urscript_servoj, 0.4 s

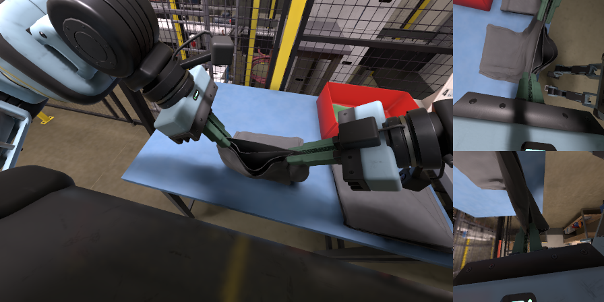R joints 117 56 -74 138 -80 55 -11, 364 -67 271, 12 71 -69, -98 -1 -18, 7. L joints 115 45 -65 133 99 -77 0, 368 71 274, 12 -52 -84, -99 -3 -12, 4. Torso joints 408. Base. Head 14 54. Camera 183 18 503, 56 14 -81, 25 -97 0
servoj([2.0446, 0.9709, -1.2898, 2.4023, -1.3942, 0.9520, -0.1893]) # right
rq_move(240) # right
servoj([2.0057, 0.7879, -1.1262, 2.3296, 1.7265, -1.3384, 0.0012]) # left
rq_move(247) # left
set_torso([0.408])
set_base([0.000, 0.000, 0.0000])
set_head([0.2512, 0.9509])

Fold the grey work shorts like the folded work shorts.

servoj([2.0374, 0.9657, -1.2939, 2.3817, -1.3884, 0.9531, -0.2084]) # right
rq_move(237) # right
servoj([1.9982, 0.7867, -1.1308, 2.3098, 1.7262, -1.3381, -0.0179]) # left
rq_move(255) # left
set_base([0.018, 0.002, 0.0000])
